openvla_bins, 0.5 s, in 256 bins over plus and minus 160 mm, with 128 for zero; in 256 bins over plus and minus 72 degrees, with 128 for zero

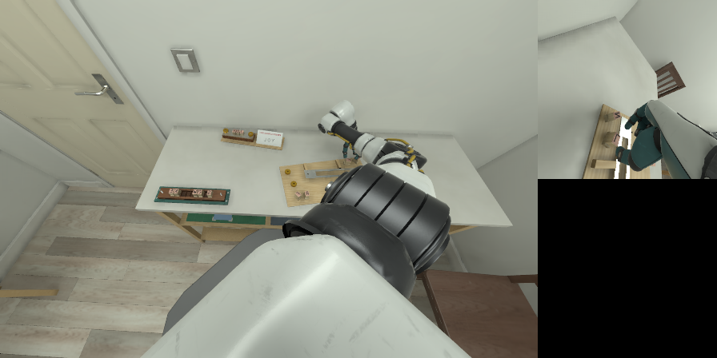R 375 -104 815, -5 72 69, 98 16 -10, 20, tips 15 22 124, 15 71 125, 7 44 74, -10 40 66, -21 39 59. Base. Head -43 58. Camera 708, 0 -52 -85

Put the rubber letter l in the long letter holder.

127 137 145 128 127 128 54 128 128 128 128 128 128 128 128 128 128 128 128 128 128 128 128 128 128 128 128
